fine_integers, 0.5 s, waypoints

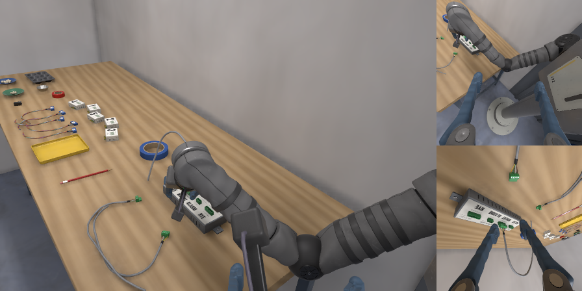R 655 -319 109, 31 -53 -79, 93 34 14, 50. L 358 77 350, -15 -83 -54, -97 2 24, 124. Camera 398 337 680, 20 -84 -51, -96 -27 6
65475,-31936,10876,14817,20277,-3388,4952,35817,7712,35000,16436,-14733,6426,12400

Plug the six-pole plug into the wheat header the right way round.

67390,-25884,8137,19673,22638,-325,4951,35822,7711,35002,16430,-14727,6434,12400
